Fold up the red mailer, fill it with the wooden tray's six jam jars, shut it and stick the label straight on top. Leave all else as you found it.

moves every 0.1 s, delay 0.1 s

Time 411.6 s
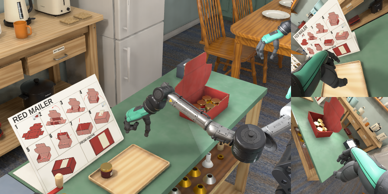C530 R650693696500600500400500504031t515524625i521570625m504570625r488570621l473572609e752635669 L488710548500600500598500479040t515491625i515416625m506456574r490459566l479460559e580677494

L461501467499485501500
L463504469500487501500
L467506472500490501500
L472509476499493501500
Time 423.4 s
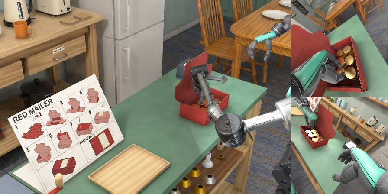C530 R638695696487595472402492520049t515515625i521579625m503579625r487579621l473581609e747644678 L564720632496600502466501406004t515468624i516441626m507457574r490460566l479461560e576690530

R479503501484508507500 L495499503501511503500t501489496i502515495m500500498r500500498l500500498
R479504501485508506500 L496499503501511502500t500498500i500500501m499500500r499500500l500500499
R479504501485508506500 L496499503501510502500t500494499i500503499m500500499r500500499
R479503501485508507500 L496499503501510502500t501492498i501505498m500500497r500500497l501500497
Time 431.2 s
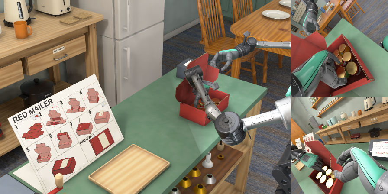C530 R591701676468555423407496536024t515523624i521564625m504561626r488560621l472562609e712677693 L564719631487599508448500415033t516488624i515423625m506457574r490459565l479461560e576691531

R517496491515489496500t500512500i500496500m500497500r500499500 L516474482502491502500r500501501
R515497491515490495500t500506499i500497499m500497499 L508479481501489499500t500495500
R514498491515490495500t501516495i499490497m500494498 L500484481499488496500t500498500
R514498491515490495500t500503500i500498500m500499500 L493489481498487493500
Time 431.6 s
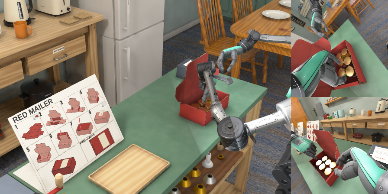C530 R598700673481570432403496523008t516535623i521558624m504557624r488559621l472561609e714673693 L567712624487599507460501408026t515482624i515425625m506457574r490460566l479461560e576689521

R515497490515489495500t500505499i500499500m500499500 L489492481498487490500
R514497490515489496500t499493502i500504501m500503501 L487493481498487489500
R511499490514489497500t500499500i500501500m500501500 L486493480498487489500
R505500490514489498500t501508498i500495499m500498499 L486494480498487489500
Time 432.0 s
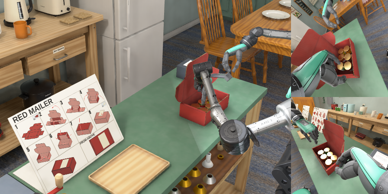C530 R604700670494585447400498507008t515535623i521558625m504558625r488559621l472561609e714670694 L563708615501600504479504402026t515482624i515425625m506457574r490460566l479461560e576688514

R500502488514488500500t502517494i500491497m500495498 L486494480497487489500
R496503487513487502500t499496502i500502501m500501501 L486493481497486490500
R494504487512487503500t499492503 L487494481498486490500e501492484
R492504487512487504500e486500502 L487494482499487489500
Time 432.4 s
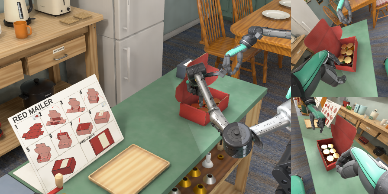C530 R603702665500593464401496488004t515538624i521557625m504557625r488559621l472561609e709671694 L558706607516599503500503400026t515482624i515425625m506457574r490460566l479461560e577685508

R492504487512487504500 L486495483499488489500
R492503487513487504500 L486496487501488489500
R493504487513488503500 L485498491503488488500
R493505487512488503500 L485500494505489487500
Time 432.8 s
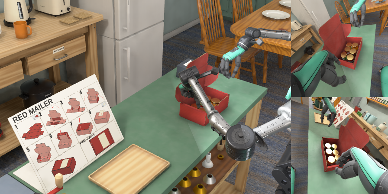C530 R600704660500598482405495469008t515535624i521559625m504558625r488559621l472561609e703671695 L552704601531595509519503402026t515482624i515425625m506457574r490460566l479461560e579684503

R493505487512487504500 L485500496506489487500
R493505487512487504500 L485501497507489487500
R493504487512487504500 L485501497507489488500
R491506487512488504500 L485501497507489488500
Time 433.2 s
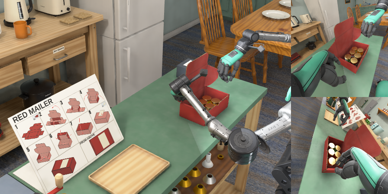C530 R597706655496600500413497450008t515535624i521559625m504558625r488559621l472561609e697672694 L546704600546585524535508407026t515482624i515425625m506457574r490460566l479461560e580687501

R490510487511489504500 L485501498507489487500
R487515488509490503500 L486502498507489487500
R483520489507491503500 L486501498507489487500
R482524491505493503500 L486502497507489487500
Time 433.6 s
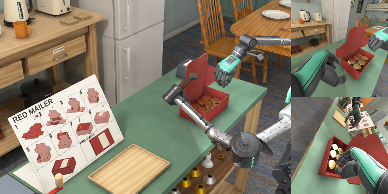C530 R591712651490599512422500437008t515535624i521559625m504558625r488559621l472561609e689675693 L540704599555572541551509415026t515482624i515425625m506457574r490460566l479461560e582689499

R482524492503495503500 L486502497507489487500
R486522494502497502500 L486501497507489488500
R491519497502498502500 L486501498507489488500
R495516500501499501500e498503498 L487502498507490487500
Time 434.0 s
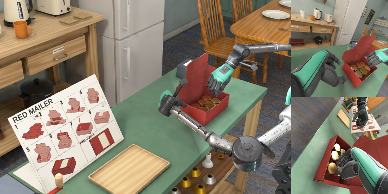C530 R584722648487598516426500433008t515535624i521559625m504558625r488559621l472561609e684679691 L534704599559556558566507425026t515482624i515425625m506457574r490460566l479461560e584692498

R498512501 L487502497507489487500
R499507501 L488501498507489487500
R501506500 L488502498507489488500
R500502500 L492501499505493492500
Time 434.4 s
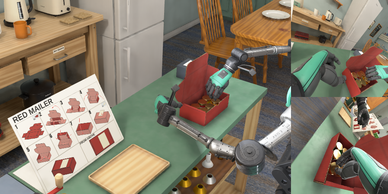C530 R584726649486598516426500433008t515535624i521559625m504558625r488559621l472561609e684680690 L529704598558538572578501437026t515482624i515425625m506457574r490460566l479461560e587695497

L497500499
hold
L500500500500500500500
hold
Lt500502501i500497501m500500503r500500501
Lt500510501i501490501m499498516r500503508l500501503
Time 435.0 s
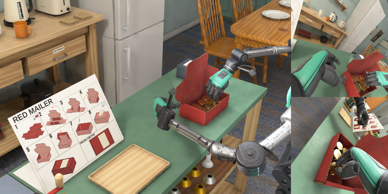C530 R584726649486598516426500433008t515535624i521559625m504558625r488559621l472561609e684680690 L528704598557535574579500439027t515482625i515424626m506457575r490460566l479461560e587696498

Lt500521500i501478500m498479539r499495533l501503518
Lt500524499i503478499m497455546r496462553l498483542
Lt500520497i502482497m498446532r499439544l493448542
Lt500511498i505491498m500462511r500445521l490436522
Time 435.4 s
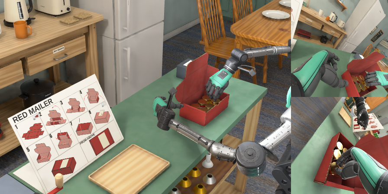C530 R584726649486598516426500433008t515535624i521559625m504558625r488559621l472561609e684680690 L528704598557535574579500439076t515505625i517401626m504426622r491441614l479456594e587696498

Li504495499m501479500r498472503l495454500
Lm501490499r499486498l500482494
Ll501493496
hold
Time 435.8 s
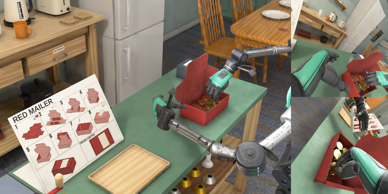C530 R584726649486598516426500433008t515535624i521559625m504558625r488559621l472561609e684680690 L528704598557535574579500439096t515512623i521394624m504395625r488396622l472399604e587696498

R500502500
R500505500
R501507500
R501507500
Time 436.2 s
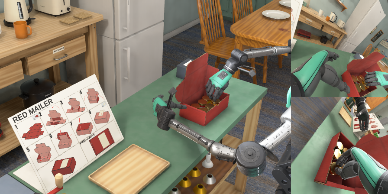C530 R584727649486598515426500433008t515535624i521558625m504558625r488559621l472561609e684681690 L528704598557535574579500439096t515512623i521394624m504394625r487394622l472395602e587696498

R501509500
R501510500
hold
R502510501i501503502
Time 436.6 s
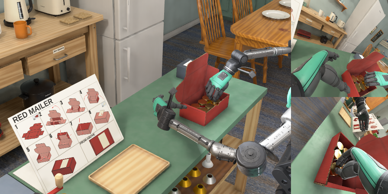C530 R583727648485598515426499433007t515535624i521555625m504558625r488559621l472561609e684681690 L528704598557535574579500439096t515512623i521394624m504394625r487394622l472395602e587696498

Ri501504502
hold
Ri501505502 Lt500499501i500502501m500501500r500502500l500501501
R502512502i501506502 L497500507500499500500t500493501i500507501m500507500r500507500l501505503
R502513502i501507502 L494501514500498500500t500488501i500511501m500512500r500512500l501509505
L493502519500497500500t500486501i500513500m500512500r500512500l501508504
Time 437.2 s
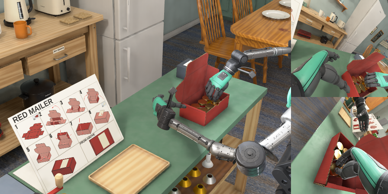C530 R583727648485598515426499433007t515535624i521555625m504558625r488559621l472561609e684681690 L527704600556535575580500440090t515507624i521402625m504401625r488401622l472400605e586696500

Ri501508502 L492502520500497500500i500512500m500512500r500512500l500509504
Ri501509502 L492503519500497499500i500512500m500512500r500512500l500510503e494499511
L492502518500497499500i500511500m500512500r500512500l500511502
Ri501509503 L492502518500496500500t500499498i500505500m500505500r500505500l500506501
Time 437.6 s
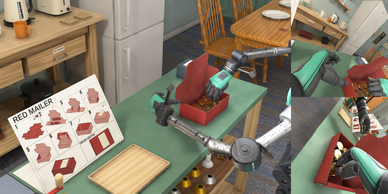C530 R583727648485598515426499433006t515536624i521557624m504558625r488559621l472561609e684681690 L523705609553534578583500444063t515496625i521419625m504418625r488418622l473415609e584696505

L492503518t500493500i500504500m500505500r500504500l500504500
Rt501499501i502509504 L492504516500497500500t500499500i500501500m500501500l500503500
L492504515500497500500t501490500i500507499m500504499
Ri502511503 L493505514t500498500i500501500m499501500
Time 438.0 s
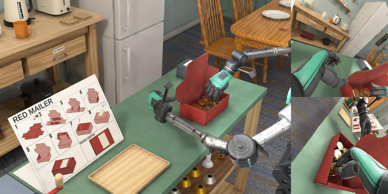C530 R583727648485598515426499433006t515535625i521555625m504558625r488559621l472561609e684681690 L521706615550534580585500447055t515491625i521422625m505421625r488421622l473418609e582697511

L493504513499498500500t500496500
Ri501512503 L493505513499498500500t500495499i500500501m500501500
Ri501513503 L493505512500498500500t501484498i500507499m500504499
L495505513500498500500t500499500i500499500m501500500
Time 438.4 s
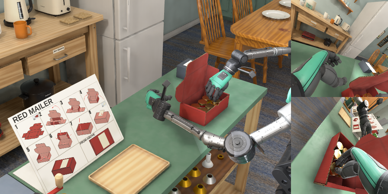C530 R583727648485598515426499433006t515536625i521556625m504558625r488559621l472561609e684681690 L518708620548534581586500448043t515482624i521425625m504423625r488421622l473419609e581698516

Rt500498500i501513503 L497505514500498500500t500503501m500498501
L502505515m500498501
Ri501514503 L507505516500499500500
L511504518t500501500
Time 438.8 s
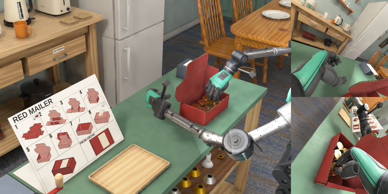C530 R583727648485598515426499433007t515536624i521557625m504558625r488559621l472561609e684681690 L519709626547534582587500450048t515485625i521421625m504421626r488421622l473419609e581699520

L514505519
Rt501497500i501514503 L510503513
hold
hold
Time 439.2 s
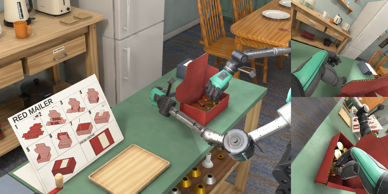C530 R584727648485598515426499433008t515535624i521558625m504558625r488559621l472561609e684681690 L523710631546534582587500450049t515485625i521421625m504421626r488421622l473419609e582700521

Ri502514504
Rt501500500i501506502
Rt501505499i501500500m500499499
Rt501508498i500497499m500498499 L498502501
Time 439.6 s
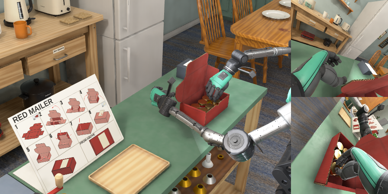C530 R583727648485598515426498433006t516536624i521556624m504558625r488559621l472561609e684681690 L523710631546534582587500450049t515485625i521421625m504421626r488421622l473419609e582700521

R502513501t500507498 L497503502
R503513502
Rt499494502i500505502m500502501
R503514503i500506503
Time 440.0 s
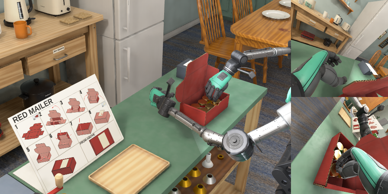C530 R583727648485598515426498433000t515541622i521554623m504557625r488559621l472561609e684681690 L522711631547534582587500450049t515485625i521421625m504421626r488421622l473419609e582700521

Ri501507503
R503514503t500495502i501508503 L500501500
Ri501509503 L503501496500501499500
Rt500495501i501509503 L506501492500502500500
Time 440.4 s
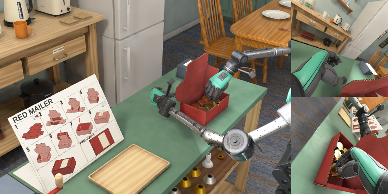C530 R583727648484598515426498433003t515538624i521555624m504558625r488559621l472561609e684681690 L523711631547534581587500450049t515485625i521421625m504421626r488421622l473419609e582700520

Ri501510503 L507501491500502500500
Rt500494502 L507500491500503500500
Ri502511504 L510499494500505500500
Rt501495502i502512504 L513499496500507500500
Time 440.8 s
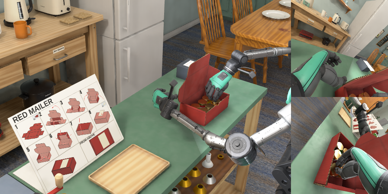C530 R583727648485598515426499433005t515537624i521555624m504558625r488559621l472561609e684681690 L527710627551534579584501446048t515484625i521421625m504421626r488421622l473419609e583701516

L515500498500507499500e500498494
Rt501494501i501513503 L513500498499506499500
Ri501514503 L508499500499504500500t501502500
R503514502 Lt501504500
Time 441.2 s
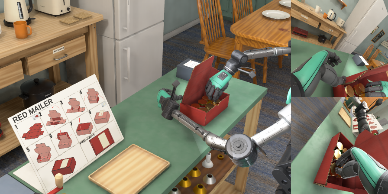C530 R583727648485598515426499433006t515536624i521555624m504558625r488559621l472561609e684681690 L533710625557534574579500439045t514482624i521421625m504421626r488421622l473419609e583700514

Ri501515504
Lt501506500
Ri502515504 L502500502500501500500t501506500
L509498505500504500500t501507500
